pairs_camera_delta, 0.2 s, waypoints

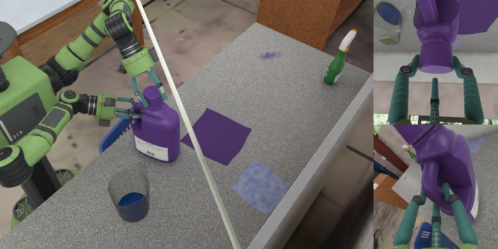R -149 -45 1207, 96 10 27, 9 77 -63, 34. L -87 -81 1087, 44 83 34, 30 -50 82, 66. Camera 1070, 1 -64 -77

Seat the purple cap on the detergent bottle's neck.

R: position x=-1 y=+0 z=+0 rotation rx=-0.7 ry=-0.3 rz=-0.4 grip=-34 | L: position x=+0 y=+1 z=+2 grip=+28
